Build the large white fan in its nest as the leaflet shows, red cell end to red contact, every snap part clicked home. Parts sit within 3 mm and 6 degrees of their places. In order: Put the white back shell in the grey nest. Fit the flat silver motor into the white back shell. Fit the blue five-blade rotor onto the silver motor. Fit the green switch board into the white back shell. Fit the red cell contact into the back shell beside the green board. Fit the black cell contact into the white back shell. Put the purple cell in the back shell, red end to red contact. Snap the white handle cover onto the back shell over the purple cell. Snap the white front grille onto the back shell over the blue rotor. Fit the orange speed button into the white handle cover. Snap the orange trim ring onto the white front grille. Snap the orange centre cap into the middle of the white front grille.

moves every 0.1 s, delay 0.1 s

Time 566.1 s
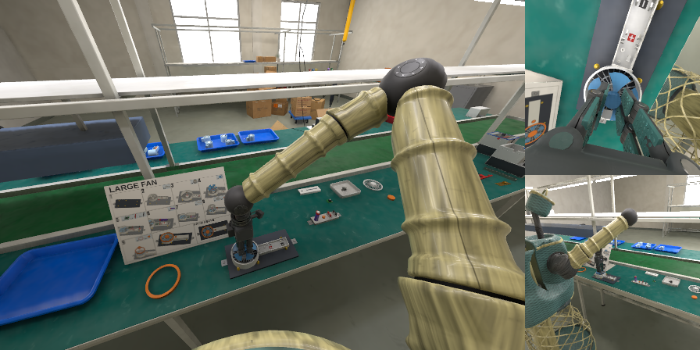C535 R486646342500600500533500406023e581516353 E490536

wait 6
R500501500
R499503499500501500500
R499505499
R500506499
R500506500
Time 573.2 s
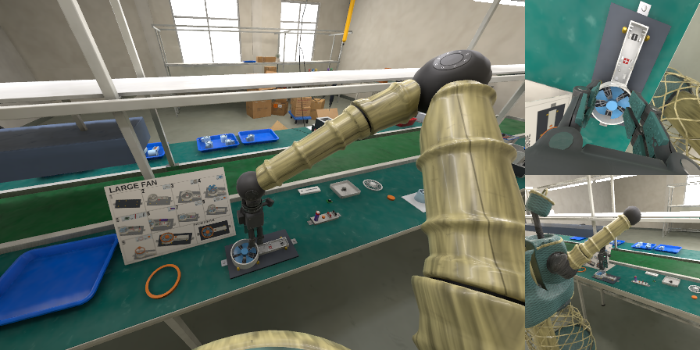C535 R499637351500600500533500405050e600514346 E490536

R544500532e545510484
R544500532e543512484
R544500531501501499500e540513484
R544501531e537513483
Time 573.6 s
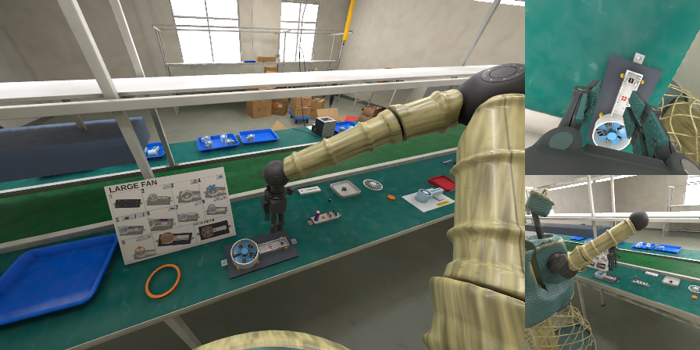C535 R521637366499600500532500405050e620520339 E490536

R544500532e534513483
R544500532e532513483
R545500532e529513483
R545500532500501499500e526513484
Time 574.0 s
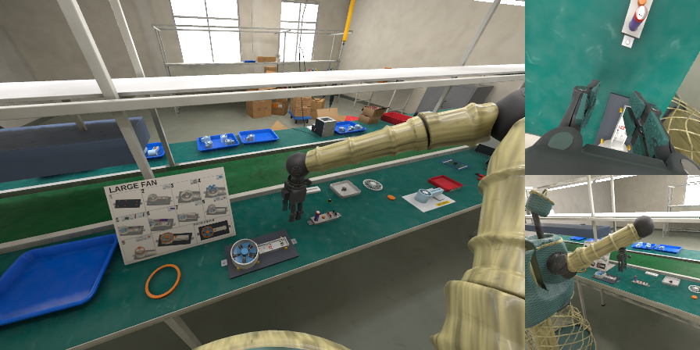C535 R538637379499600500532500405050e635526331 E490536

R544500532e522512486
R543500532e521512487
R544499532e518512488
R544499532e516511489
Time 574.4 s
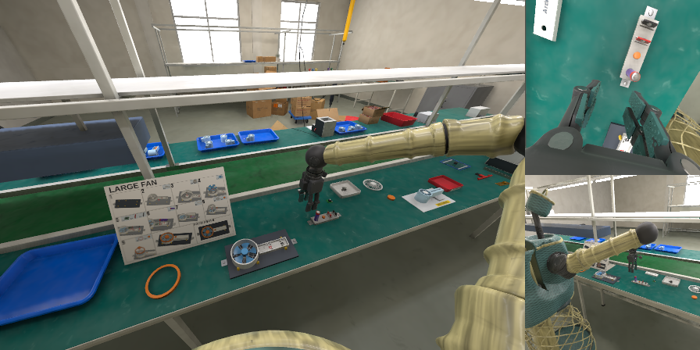C535 R558637392499600499531499405050e644532325 E490536

R544500532e514510490
R544500532e512510492
R544499532e510510494
R544500532501501499500e507509496
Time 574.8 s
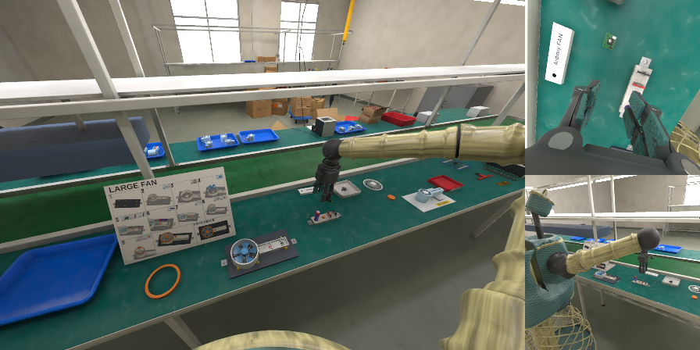C535 R577637406499600499531499405050e650537321 E490536

R542503531e505510499
R534516525
R525528519
R513531511
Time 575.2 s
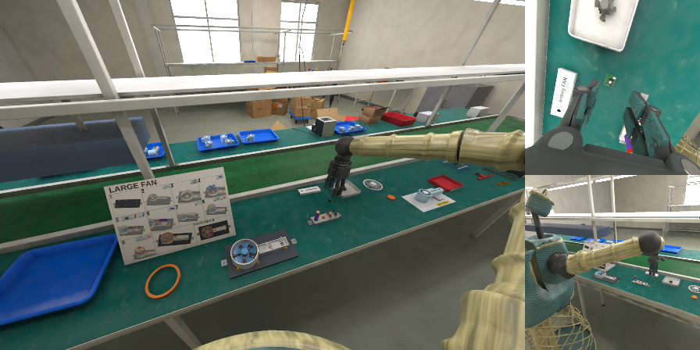C535 R593644417500600499530499405050e651542322 E490536

R503524504
R499513500
hold
R499500499
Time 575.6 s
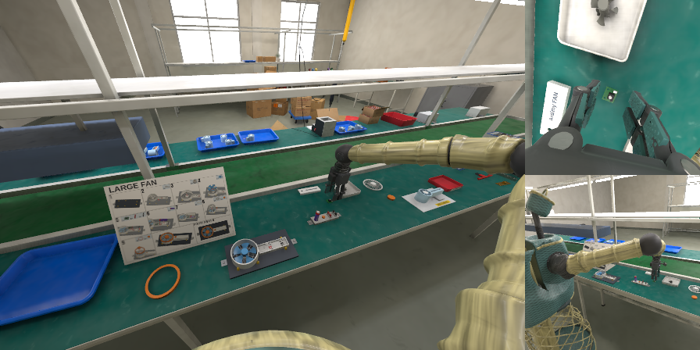C535 R594650418500600500530500405050e650543324 E490536

hold
hold
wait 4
R500505500500504500478
R501511500500507500500
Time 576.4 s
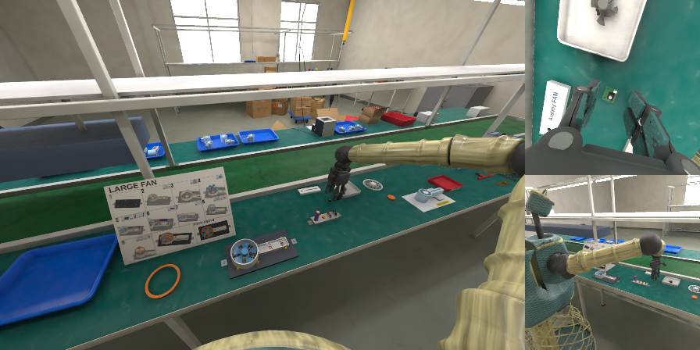C535 R594651418500600500530500405050e650543324 E490536

R501515500500506500500e499507504
R500516501500503500500e499508504
R499511500
R499504500
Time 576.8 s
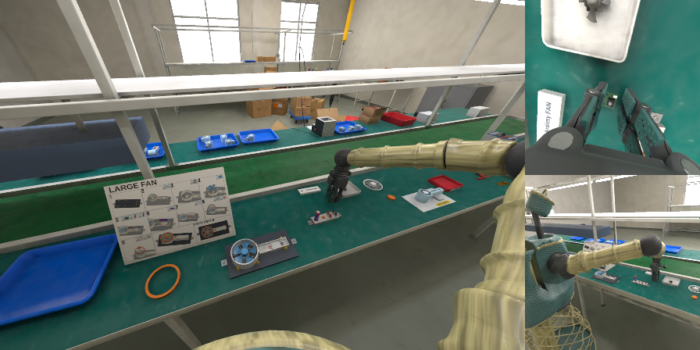C535 R595657418500600500523500403028e649546326 E490536

hold
R500499499500501500479
hold
R500500500500500500500
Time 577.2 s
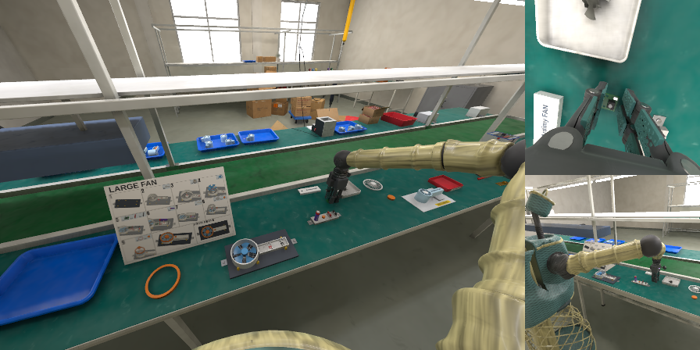C535 R595658418500600500522500402022e649546326 E490536

hold
hold
hold
R499489500500500500504
R499477500
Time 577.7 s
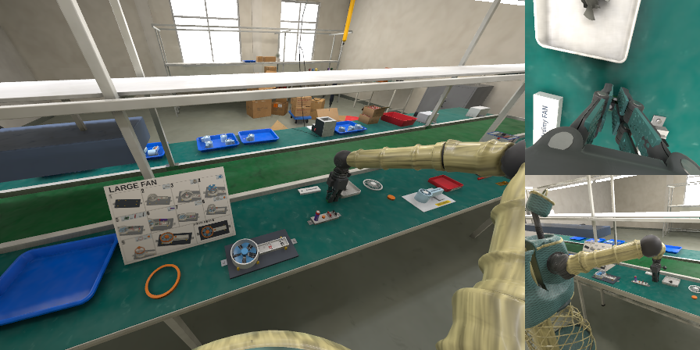C535 R595657418500600500522500402011e649545326 E490536

R498463499
R496457496500499500500e506488488
R486461488e506489488
R475471479e502487491
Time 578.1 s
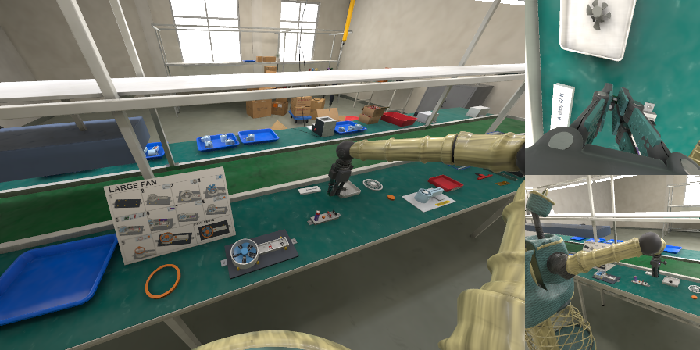C535 R593642417500600500523500403011e652540321 E490536

R465484473500499499500e498488496
R460495470e496491500
R459500468499499500500e495492502
R460500468499499501500
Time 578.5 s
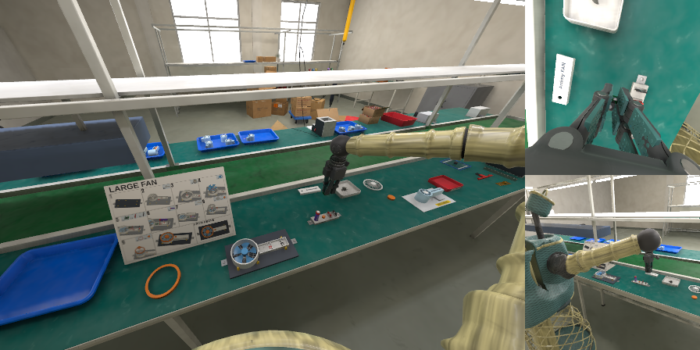C535 R578636405501600501524500403011e650535320 E490536

R460500468499499501500
R460500468e490491507
R459500468500499500500e489492508
R459501468500498501500
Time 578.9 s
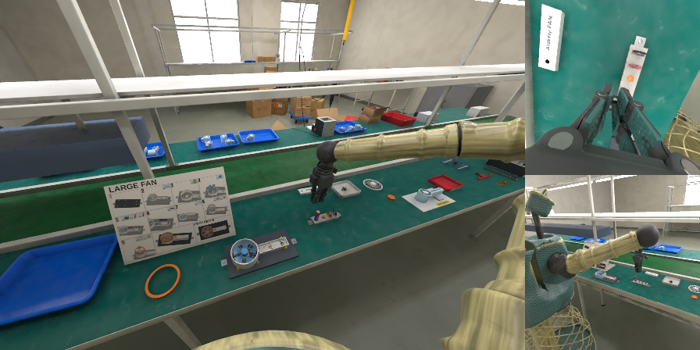C535 R561636391501600500525500403011e646531323 E490536

R460500468
R460500468499499500500e481488513
R460500468499499500500e479489515
R459500468e476488515
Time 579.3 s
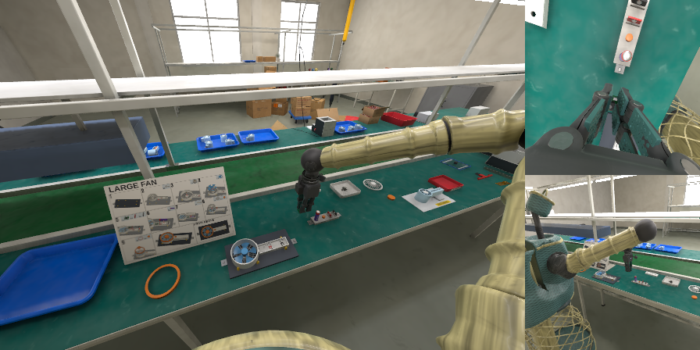C535 R543636377501600500527500404011e637525328 E490536

R459500468500499501500e474487515
R460500468500498501500e471488516
R460500468e469486516
R460501468499499501500e466488517
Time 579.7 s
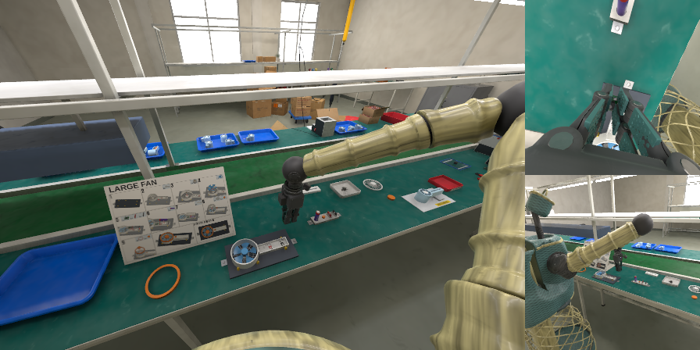C535 R526636364501600501529500404011e624519335 E490536

R459503469e463489518
R462508471499499500500e461494520
R471521478e465503521
R482533486500499501500e472511521
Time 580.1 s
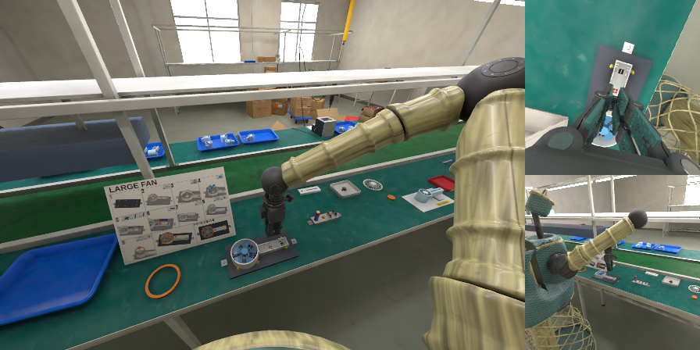C535 R509638351501600500530500405011e607516344 E490536

R492532494e482515517
R497523498
R500512500
R500504500
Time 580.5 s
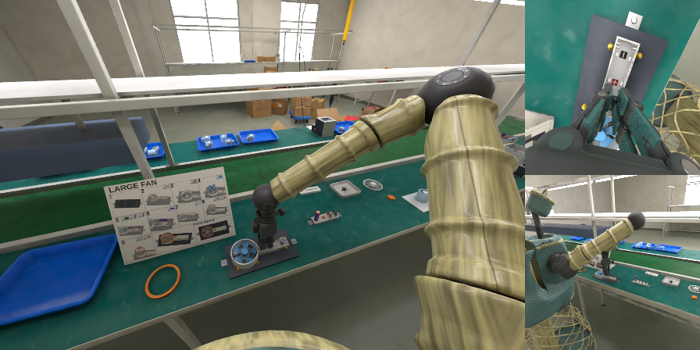C535 R506651348500600500531500405011e601521349 E490536

hold
hold
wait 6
R499502500
R499504500
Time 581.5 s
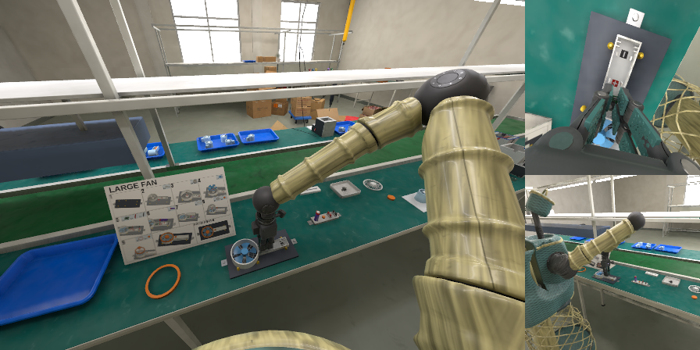C535 R506651348500600500531500405011e601521350 E490536

R498505500
R498504499
R499504499
R500505500
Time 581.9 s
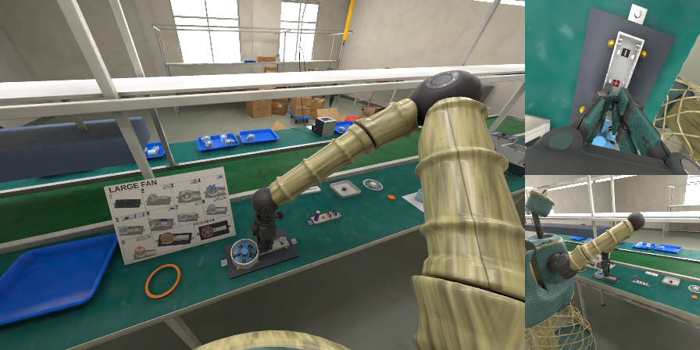C535 R505653348500600500531500405011e599522351 E490536

hold
R500500500
hold
hold
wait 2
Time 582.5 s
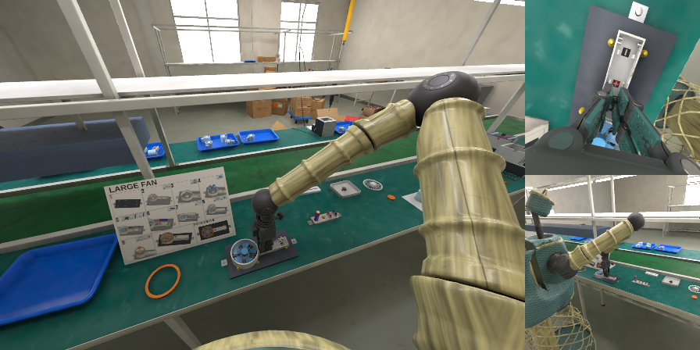C535 R505654348500600500531500405011e599522351 E490536

hold
R500500500500500500511
hold
hold
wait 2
